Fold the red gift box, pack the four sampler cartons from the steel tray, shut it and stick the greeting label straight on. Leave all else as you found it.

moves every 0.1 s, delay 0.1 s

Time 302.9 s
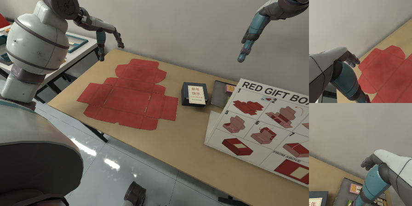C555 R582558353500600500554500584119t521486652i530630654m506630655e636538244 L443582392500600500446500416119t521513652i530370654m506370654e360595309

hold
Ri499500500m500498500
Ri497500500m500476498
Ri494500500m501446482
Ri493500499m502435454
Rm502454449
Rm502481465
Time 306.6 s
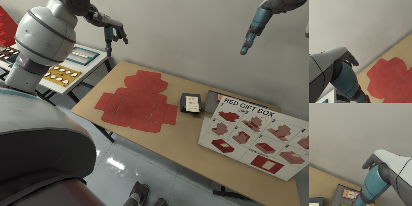C555 R589557364500600501554499584083t521486652i522626654m508554593e631559258 L450583403501600502446502416083t521514652i522374654m508446593e360588319

R500488500e487490494 L500487500499500500500e497475494
R500495501499500500500e486496494 L500493500e497479494
R501504501e488505498 L500501500499500501500e497487495
R500507501e494509500 L500504500
hold
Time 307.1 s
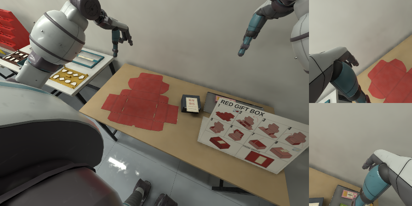C555 R593564372500600500554500584083t521486652i522626654m508554593e629568263 L454589411501600501446501416083t521514652i522374654m508446593e363589324

hold
hold
hold
B498502500
B496505501
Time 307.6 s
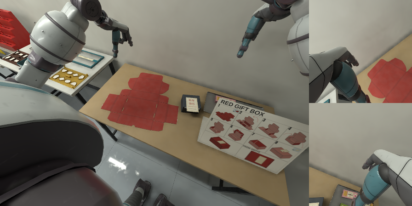C555 R593565371500600500554500584083t521486652i522626654m508554593e628569263 L454589410500600500446500416083t521514652i522374654m508446593e363589323

B492509502
R498498500500500500500 B488513503
B484517504
B481520504
B478523505
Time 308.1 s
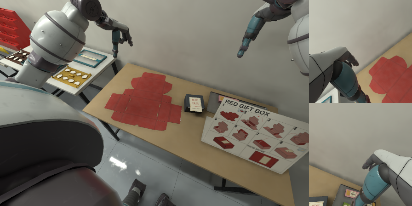C555 R593565371499600500554501584083t521486652i522626654m508554593e627569263 L454589410500600500446500416083t521514652i522374654m508446593e361589323

B475527506
B473530507
B470532507
L498500500 B468534507
B466537508
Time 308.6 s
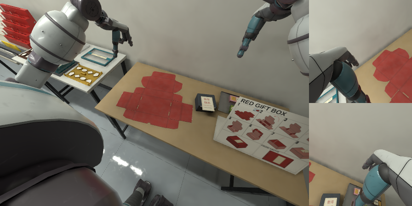C555 R593565371500600500554500584083t521486652i522626654m508554593e626569263 L454589410500600500446500416083t521514652i522374654m508446593e360589322

B464538508
B463539508
B462540508
B462541509
B462541509
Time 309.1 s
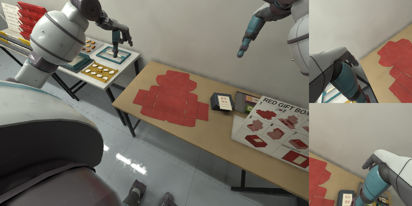C555 R593565371500600500554500584083t521486652i522626654m508554593e626569263 L454589410500600500446500416083t521514652i522374654m508446593e360589322

B462541509
B462540509
B463539509
B465538508
B467536507
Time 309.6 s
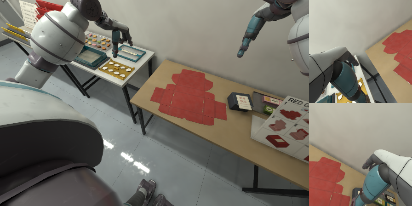C555 R593565371500600500554500584083t521486652i522626654m508554593e626569263 L454589410500600500446501416083t521514652i522374654m508446593e360589322

B469534507
B471531507
B473529507
B476526506
B479522505
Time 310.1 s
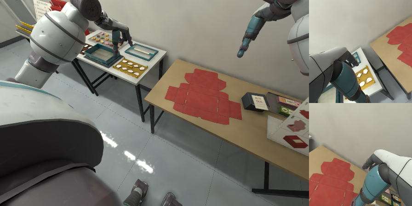C555 R593565371500600500554500584083t521486652i522626654m508554593e627569263 L454589410500600500446501416083t521514652i522374654m508446593e361589323

B483519504
B486515503
B489511502
B493507501
hold
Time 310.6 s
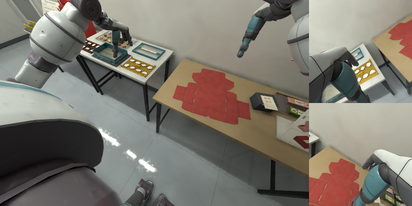C555 R593565371500600500554500584083t521486652i522626654m508554593e629569263 L454589410500600500446501416083t521514652i522374654m508446593e363589323

hold
hold
hold
hold
hold
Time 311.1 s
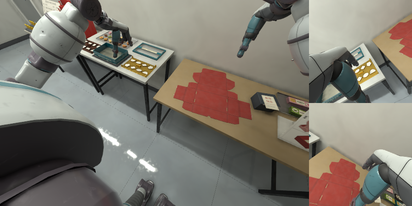C555 R593565371500600500554500584083t521486652i522626654m508554593e628569263 L454589410500600500446500416083t521514652i522374654m508446593e362589323

hold
hold
hold
R516517500499497500500t500501500i499499500 L522511502499502501500t500499500i500501500
R530533500499494500500t500504501i500495500 L542522502499505501500t500496501i500505500
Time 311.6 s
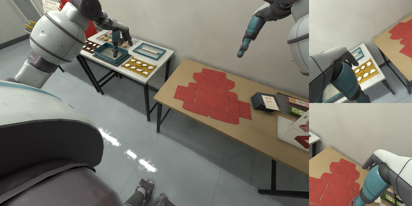C555 R593565371500600500554500584083t521486652i522626654m508554593e629569263 L454589410500600500446500416083t521514652i522374654m508446593e363589323

R541545500498493501500t500507501i500493500 L555529503499506501500t500493501i500507500
R542543500499493501500t500509501i500493499 L557527504499506501500t500491501i499506499e536520522
R540541500499493501500t500510501i500494499 L555527504499506501500t500490500i500506498
R538542499499493501500t500510500i500493499 L552528503499507501500t500490500i500507499
R538542500499493501500t500511500i500492500 L552528502499507501500t500489500i500508500
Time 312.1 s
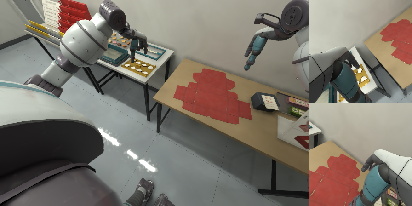C555 R612586371499600496542504590065t522498654i522613655m508554593e634579248 L481604411497600497438496422064t522501653i522388655m508446593e382597335

R538542500499493501500t500511500i500490500e506511479 L553528502499506501500t500489500i500509500
R539543500498493501500t500510500i500495500e506509481 L554528503500506501500t500489500i500505500
R540542499499493500500t500509500i500496500e504509484 L553528503500506501500t500496500i500505500
R539543499499494500500t500503500i500496500e502510486 L553528503499506501500t500496500i500504500
R538541500499494500500t500503500 L553527503499506500500t500496500
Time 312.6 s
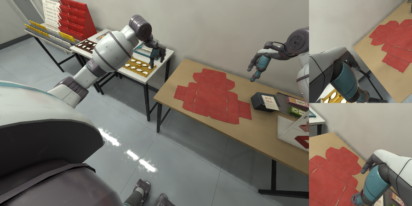C555 R630605370498600493532507595045t522513653i522603655m508554593e636583241 L505616412494600496430493429046t522487653i522397655m508446593e400605341

R538542500499493501500t500502500i500497500 L553528502499506500500t500497500i500503500m500500499
R538543499499493501500t500513499i501488499m500500497 L552529502499506501500t500489499i501512499m500500497
R539542499499493500500t500501500i499500500m500501500 L552528503500506501500t500499500i499500500m501500500
R538541500499493500500m500500501 L553528503500506501500m500500501
R536543500499493500500i499506500 L552530503499506501500
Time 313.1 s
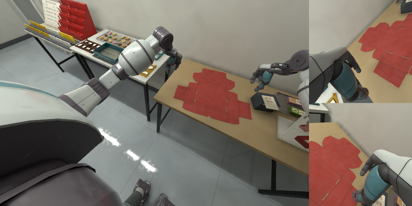C555 R652628370498599490519511598034t522520653i522595655m508555592e635588239 L535632413492599494423490438035t522481653i522405654m509446592e429611346

R533545501499494500500i500502500 L549532503499506500500i500498500
R527549503499496500500 L540539505500505500500
R519552505500497500500 L528548507500503500500
R509555507 L514556508
R504551507e485510516 L505555509
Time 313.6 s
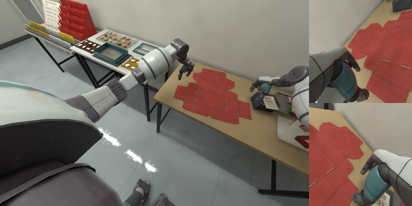C555 R666653371498599488510512599040t522517653i521599655m508554593e628593247 L555652416489599492418486445040t522483653i521401655m508446593e447615345

R501533505e490505511 L500536506501500499500
Re497501504 L498514502
R499500500500500499500 L498501500
R499500499
hold
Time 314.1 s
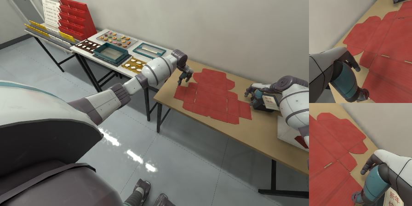C555 R667664373498599488510512599040t522517653i521599655m508554593e626594250 L556664418490599493418487445040t522483653i521401655m508446593e448617343

hold
hold
R499500501
L499500500
hold
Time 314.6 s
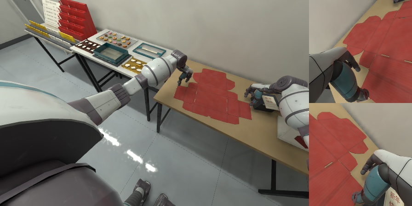C555 R666664373499599488510512599040t522517653i521599655m508554593e626594250 L556664418490599493418488444040t522483653i521401655m508446593e448617343

L500500501
hold
hold
R499509502 L500507500
R498518503 L500513501
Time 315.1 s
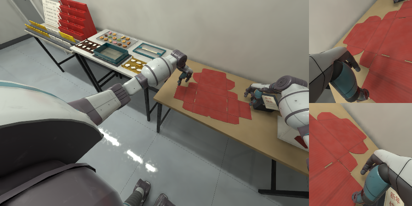C555 R666664373499599488510513599040t522517653i521599655m508554593e626594250 L556664418490599493418488444040t522483653i521401655m508446593e448617343

R497525504 L500517502
R498522504 L500516503
R491513498 L500515501
R485505490 L500514499
R482505483500501500500 L502509493
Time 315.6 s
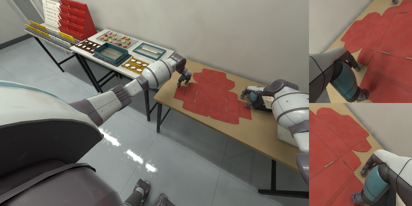C555 R665673375498599488510512599039t522517653i521599655m508554593e622596253 L556672419490599493418488445040t522483653i521401655m508446593e449618341

R484505481499502500500 L503506487
R484505479499502500500i501499500 L501505484500501501500
R482505477498502501500 L497505485
R478505473498503501500i502497500 L493505486499502502500
R474504469498505501500e511509462 L489505486498503502500i501502500
